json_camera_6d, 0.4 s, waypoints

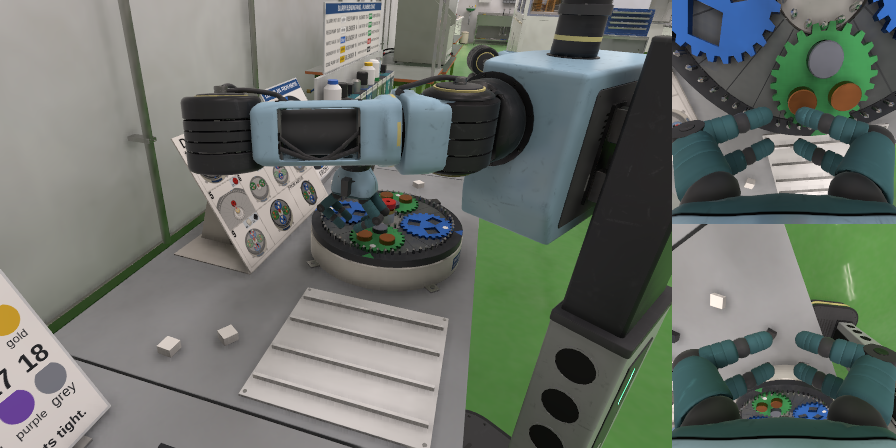R 348 -200 1143, -3 88 47, 73 34 -59, 19, tips 19 -17 109, 19 18 109, -19 17 109, -19 -17 109. L 32 11 858, -3 88 47, 90 22 -37, 19, tips 19 18 109, 19 -18 109, -19 -17 109, -19 17 109. Base. Camera 503, 3 -88 -47
{"right": {"position": [0.348, -0.200, 1.143], "rotation": [0.679, -0.328, 0.657, 0.734, 0.336, -0.591], "gripper": 0.019, "thumb": [0.019, -0.017, 0.109], "index": [0.019, 0.018, 0.109], "middle": [-0.019, 0.017, 0.109], "ring": [-0.019, -0.017, 0.109]}, "left": {"position": [0.032, 0.011, 0.858], "rotation": [0.427, -0.416, 0.803, 0.904, 0.222, -0.365], "gripper": 0.019, "thumb": [0.019, 0.018, 0.109], "index": [0.019, -0.018, 0.109], "middle": [-0.019, -0.017, 0.109], "ring": [-0.019, 0.017, 0.109]}, "base": [0.000, 0.000, 0.000]}

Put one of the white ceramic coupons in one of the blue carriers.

{"right": {"position": [0.348, -0.200, 1.142], "rotation": [0.679, -0.329, 0.656, 0.734, 0.336, -0.591], "gripper": 0.019, "thumb": [0.019, -0.018, 0.109], "index": [0.019, 0.018, 0.109], "middle": [-0.019, 0.017, 0.109], "ring": [-0.019, -0.018, 0.109]}, "left": {"position": [-0.056, 0.069, 0.801], "rotation": [0.403, -0.419, 0.814, 0.915, 0.214, -0.343], "gripper": 0.019, "thumb": [0.019, 0.018, 0.109], "index": [0.019, -0.018, 0.109], "middle": [-0.019, -0.017, 0.109], "ring": [-0.019, 0.017, 0.109]}, "base": [0.000, 0.000, 0.000]}
